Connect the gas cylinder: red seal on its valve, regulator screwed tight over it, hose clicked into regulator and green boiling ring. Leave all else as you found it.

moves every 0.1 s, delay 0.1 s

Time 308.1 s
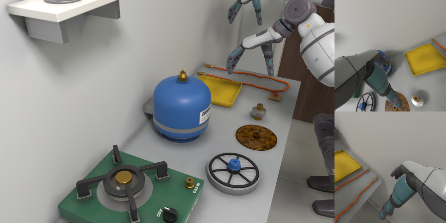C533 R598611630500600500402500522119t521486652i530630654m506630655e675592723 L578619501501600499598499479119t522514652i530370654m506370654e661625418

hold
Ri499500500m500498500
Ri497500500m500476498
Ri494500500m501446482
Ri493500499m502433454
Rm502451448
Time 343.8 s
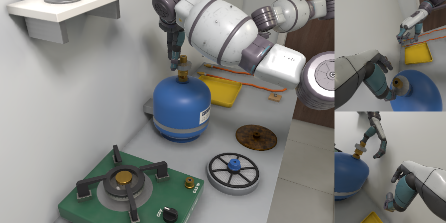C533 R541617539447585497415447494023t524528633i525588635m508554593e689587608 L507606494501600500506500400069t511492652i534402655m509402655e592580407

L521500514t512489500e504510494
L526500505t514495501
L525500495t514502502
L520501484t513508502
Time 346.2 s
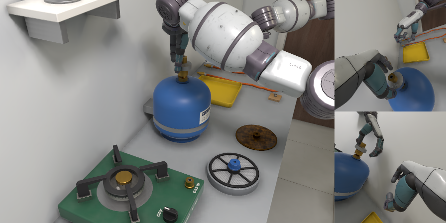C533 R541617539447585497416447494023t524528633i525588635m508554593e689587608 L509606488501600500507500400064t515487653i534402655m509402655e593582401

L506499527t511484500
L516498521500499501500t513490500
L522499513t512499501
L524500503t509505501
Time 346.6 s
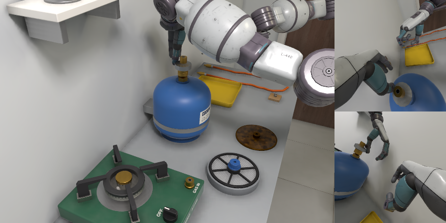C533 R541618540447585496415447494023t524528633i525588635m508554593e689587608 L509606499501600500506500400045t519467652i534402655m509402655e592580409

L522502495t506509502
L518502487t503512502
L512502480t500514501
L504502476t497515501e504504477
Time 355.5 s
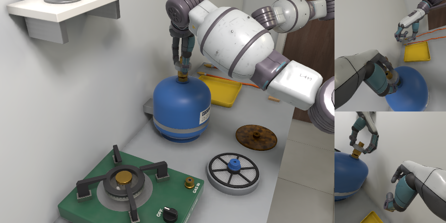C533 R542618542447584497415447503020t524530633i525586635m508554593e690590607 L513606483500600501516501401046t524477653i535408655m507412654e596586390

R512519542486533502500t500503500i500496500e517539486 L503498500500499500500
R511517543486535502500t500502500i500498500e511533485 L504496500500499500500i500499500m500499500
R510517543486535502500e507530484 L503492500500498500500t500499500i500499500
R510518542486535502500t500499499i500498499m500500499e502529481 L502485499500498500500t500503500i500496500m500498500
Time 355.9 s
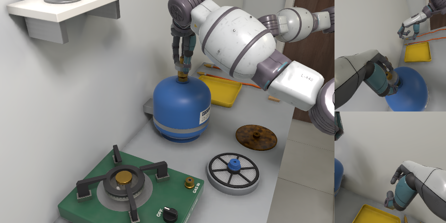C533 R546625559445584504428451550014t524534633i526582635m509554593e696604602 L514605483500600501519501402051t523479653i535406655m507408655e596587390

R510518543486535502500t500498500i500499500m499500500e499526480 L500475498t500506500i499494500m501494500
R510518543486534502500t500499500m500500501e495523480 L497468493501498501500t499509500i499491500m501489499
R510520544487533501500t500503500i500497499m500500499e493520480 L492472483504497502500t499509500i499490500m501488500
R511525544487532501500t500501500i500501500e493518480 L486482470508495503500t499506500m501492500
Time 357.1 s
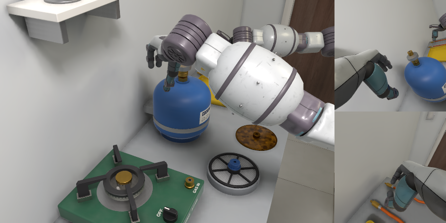C533 R559659613456588519529494596014t524534633i526582635m508554593e690622583 L494602445481592534540539417075t522490653i534394655m509395655e610597364

R507523530494516500500 L481540460510492504500
R505514520496511500500 L483536464509493504500
R502505510 L488526474507495504500
L492516484504497502500
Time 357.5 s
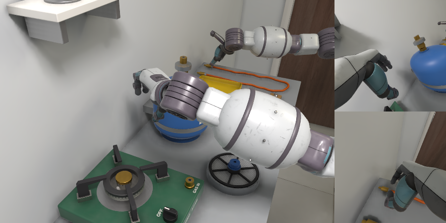C533 R561666622459589520544500590014t524534633i526582635m508554593e687622581 L488615432474586543545550426075t522490653i534394655m509395655e615605362

R500501501 L496508493
L499502498500499500500
hold
hold
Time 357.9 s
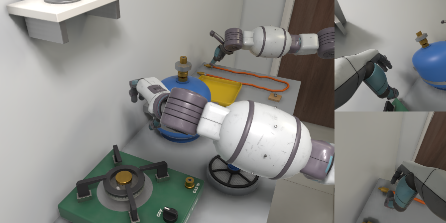C533 R561666623459589521544500590014t524534633i526582635m508554593e686622581 L486618429472585545546553428075t522490653i534394655m509395655e617607362

hold
hold
hold
R493507504
R488513507
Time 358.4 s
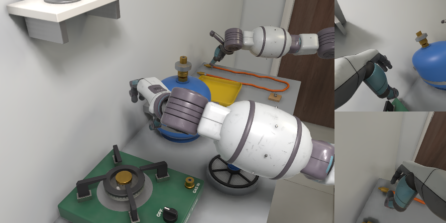C533 R561667623459589521545500590014t524534633i526582635m508554593e686622580 L486618429472585544546553428075t522490653i534394655m509395655e617607362

R487518507
R492517504
R496513501
R500508500
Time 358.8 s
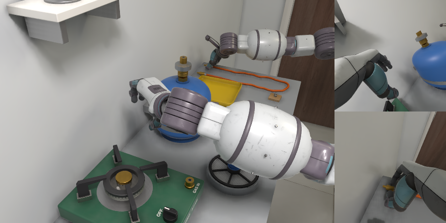C533 R557673625460589520544500590014t524534633i526582635m508554593e682621578 L486618429472585544546552428075t522490653i534394655m509395655e617607362

hold
hold
hold
hold
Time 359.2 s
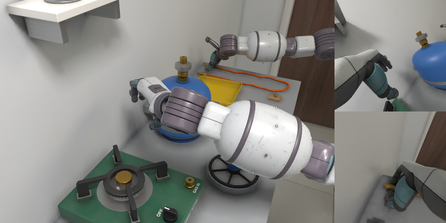C533 R557674625459589521544500590014t524534633i526582635m508554593e682622577 L486618429472585544546552428075t522490653i534394655m509395655e617607362

R500501500t500503500i500497500
Rt500505500i501495500
R500501500
Ri501495500
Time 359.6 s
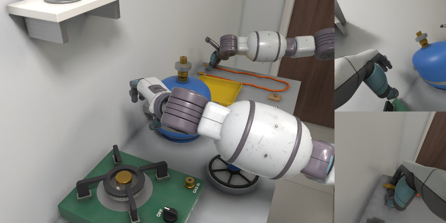C533 R557674625459589521544500590009t524537633i526579635m508554593e682622577 L486618429472585544546553428075t522490653i534394655m509395655e617607362

Ri500495500
Rt500501500i499500500
Rt500502500
Rt500503500i500502500
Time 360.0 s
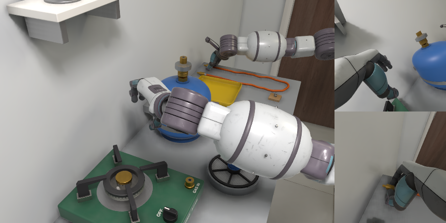C533 R557674625459589521545500590005t524539633i526576635m508554593e682622577 L486618429472585544546552428075t522490653i534394655m509395655e617607362

Rt500504500
Rt500501500
R500499501t501507497i502491497m500500498
R500497501t502515492i503483492m500499496
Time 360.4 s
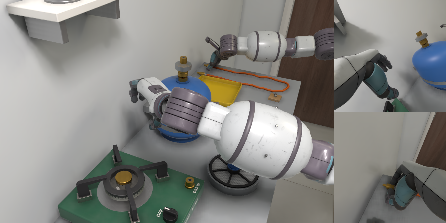C533 R557674625459589521544500590004t524542633i526578635m508554593e682622577 L486618429472585544546553428075t522490653i534394655m509395655e617607362

R500493500t503522487i504478487
R500490500t503522488i504479488m500500496
R500489500m500500496
R500489500m500500496
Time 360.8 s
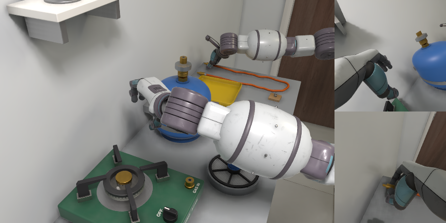C533 R557672625459589521545500590000t524543632i527574634m508554588e682622578 L486618429472585544546553428075t522490653i534394655m509395655e617607362

R500492500m500500496
Rm500500496
hold
Rm500500497
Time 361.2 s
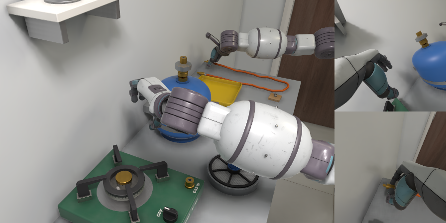C533 R557669625459589521545500590000t524544632i527574634m508554583e682621578 L486618429472585544546553428075t522490653i534394655m509395655e617607362

hold
R502489499502497497500m500501498e502495507
R506470497506493493500e506490515
R509453497510490490500m500502498e508486521
R511449496512489488500e508485521
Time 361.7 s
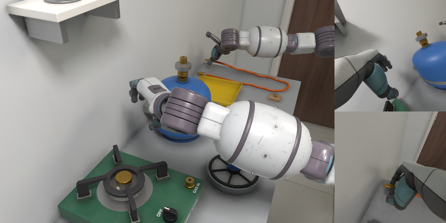C533 R558664625462590522541495591000t524544632i527574634m508555580e683619581 L486618429472585544546552428075t522490653i534394655m509395655e617607362

R510451495512489488500e507484521
R508451493512489488500e505482520
R507454491512489488500e503481518
R504457489512489488500e501482516
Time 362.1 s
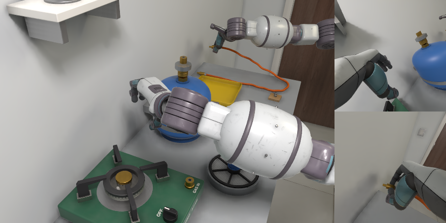C533 R563644623472590532524474593001t524544632i527574634m508556578e686613589 L486618429472585544546553428075t522490653i534394655m509395655e617607362

R503460488512489488500e499482515
R502463486512489487500e499482514
R501461486512489487500
R502461486512489488500
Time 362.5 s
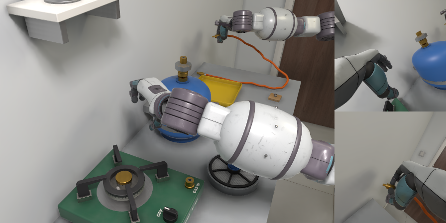C533 R565628619481588544504456590001t524544632i527574634m508556578e686606595 L486618429472585544546552428075t522490653i534394655m509395655e617607362

R503463486512489488500
R502463486512488488500e500479513
R502462487512489488500e499477514 L500500500
R502462487512489488500e499477513
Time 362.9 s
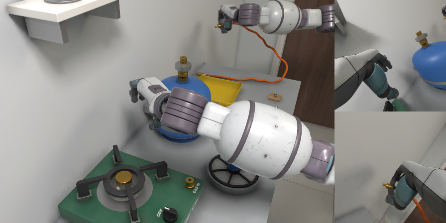C533 R566612614487581556482442580001t525543632i527574634m508556578e686599600 L486618429472585544546552428075t522490653i534394655m509395655e617607362

R501465484511489488500e499479511
R499465481511489488500
R497468475512489488500
R493472468512489487500
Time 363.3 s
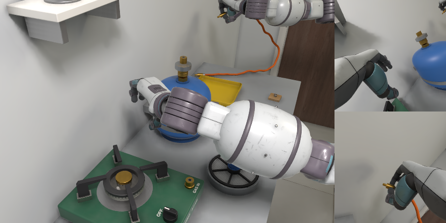C533 R566597608490573568461434565001t525543632i527574634m508556578e685590605 L486618429472585544546553428075t522490653i534394655m509395655e617607362

R489475461512489488500e481485497
R486477457512489488500e478484494
R486479455512489488500e477485492
R485477455512489488500e476485490
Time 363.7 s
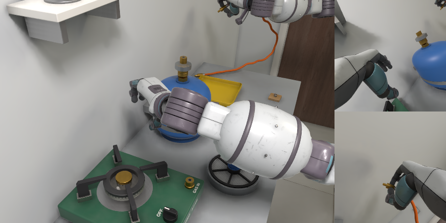C533 R562587594490562578442433546001t525543632i527574634m508556578e679584604 L486618429472585544546552428075t522490653i534394655m509395655e617607362

R486479455511489488500e476485490
R486479455511489488500e476485489
R486478455512489488500e476484489
R486478456512489488500e477482488
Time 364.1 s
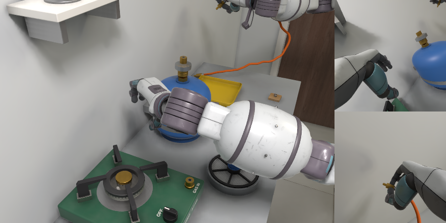C533 R557577576486550585426438525001t526543632i527574634m508556578e669578600 L486618429472585544546552428075t522490653i534394655m509395655e617607362

R486480455511489488500e477482487
R485482454511489488500e476483485
R483489452510490489500e474487481
R481493451509491490500e472490476
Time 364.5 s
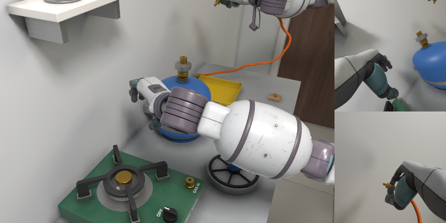C533 R550568556479536591413450500001t526543632i527574634m508556578e657570592 L486618429472585544546552428075t522490653i534394655m509395655e617607362

R479497449508492491500e471491472
R478502447508492492500e471494469
R478503447508492492500e472494467
R478503447507493492500e473493466
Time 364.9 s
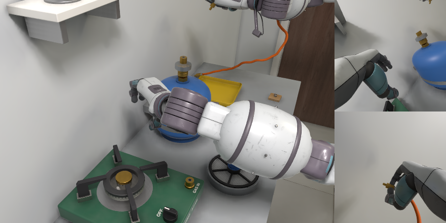C533 R542567538474529592409460487001t526543632i527574634m508556578e648568583 L486618429472585544546552428075t522490653i534394655m509395655e617607362

R478503447507493492500e474493464
R478503447507492492500t500522488e475493464
R477505449507492492500e478495464
R477510453506494493500e480497463
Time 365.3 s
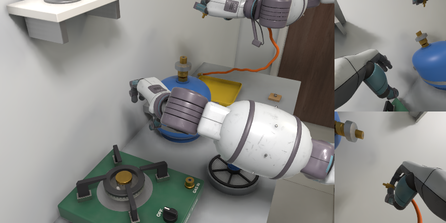C533 R532568514467521592408473473001t526543632i527574634m508556578e635565565 L486618429472585544546552428075t522490653i534394655m509395655e617607362

R475518459504495495500e483502463
R473529466502497497500e486509464
R473534472501497498500e489513467
R476534476501498498500e492513470
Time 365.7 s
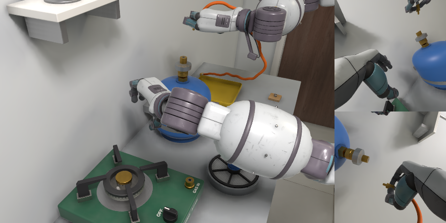C533 R523574499464518591408480467001t526543632i527574635m508556578e630566553 L486618429472585544546552428075t522490653i534394655m509395655e617607362

R482526479502497498500
R488518481502497497500
R493511485502497497500
R496506489502497497500
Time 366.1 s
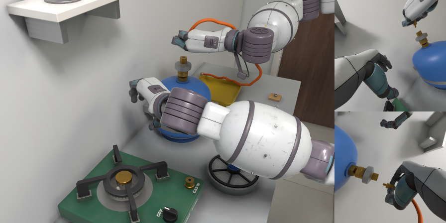C533 R514585490462516591408483464001t526543632i527574635m508556578e627570542 L486618429472585544546552428075t522490653i534394655m509395655e617607362

R499504494
R500502497500499498500
hold
R500499500
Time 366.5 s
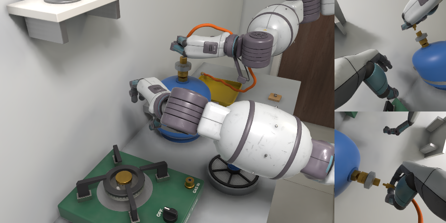C533 R513587487460515590409486461001t526543632i527574635m508556578e626570540 L486618429472585544546552428075t522490653i534394655m509395655e617607362

hold
hold
hold
Rt499521488i504479488
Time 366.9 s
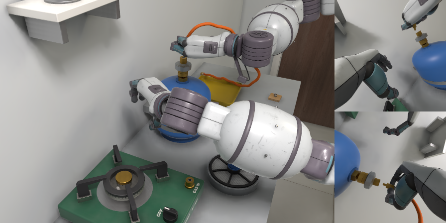C533 R513587487459516590409486461001t526543632i527574635m508556578e626570540 L486618429472585544546552428075t522490653i534394655m509395655e617607362

hold
hold
hold
hold
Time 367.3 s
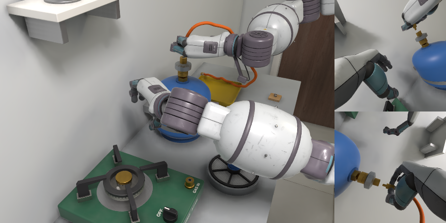C533 R513587487459516590409486461001t524544632i529574635m508556578e626570540 L486618429472585544546552428075t522490653i534394655m509395655e617607362

hold
hold
hold
hold
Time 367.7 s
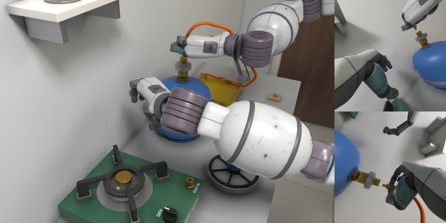C533 R513587487459516590409486461001t524544632i529574635m508556578e626570540 L486618429472585544546552428075t522490653i534394655m509395655e617607362

R501503499498501501500
R502506498496501503500
R503508497496501504500
R502506498497501504500
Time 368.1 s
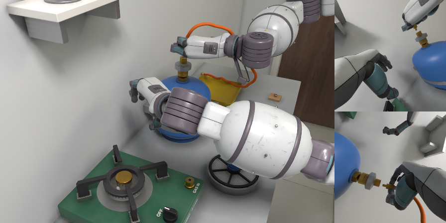C533 R514588487460517590409483462001t524544632i529574635m508556578e627572540 L486618429472585544546552428075t522490653i534394655m509395655e617607362

R501505498
R501504499
R502503499
R502502498
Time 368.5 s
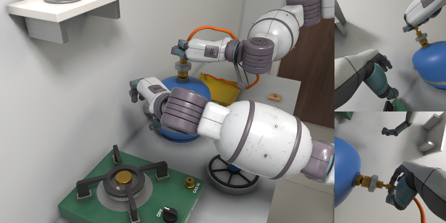C533 R514591486460518590409478463001t524544632i529574635m508556578e627574539 L486618429472585544546552428075t522490653i534394655m509395655e617607362

R503502498499500498500
R502502498498500497500t502521488e499498501
R500501500494500493500e499496502
R497501502491500488500
